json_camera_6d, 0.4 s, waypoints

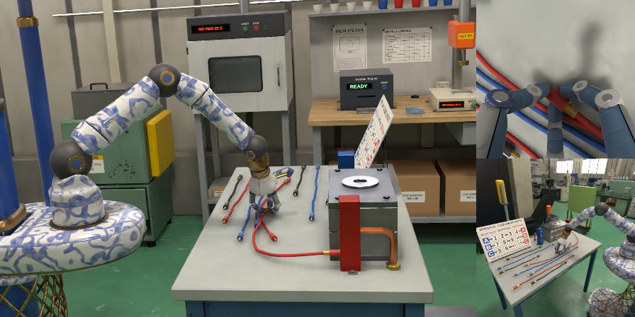R 97 157 1991, 19 76 63, -25 65 -71, 16, tips 0 -17 146, 13 7 145, -15 7 146. Base. Camera 1525, -6 -96 -26
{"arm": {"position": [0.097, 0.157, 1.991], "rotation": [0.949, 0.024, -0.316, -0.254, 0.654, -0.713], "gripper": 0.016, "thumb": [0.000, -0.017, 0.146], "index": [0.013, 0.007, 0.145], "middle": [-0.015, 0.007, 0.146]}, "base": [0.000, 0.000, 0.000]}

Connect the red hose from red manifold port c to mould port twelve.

{"arm": {"position": [0.095, 0.157, 1.989], "rotation": [0.949, 0.023, -0.315, -0.188, 0.843, -0.504], "gripper": 0.001, "thumb": [0.000, -0.009, 0.143], "index": [0.005, 0.002, 0.141], "middle": [-0.006, 0.003, 0.142]}, "base": [0.000, 0.000, 0.000]}
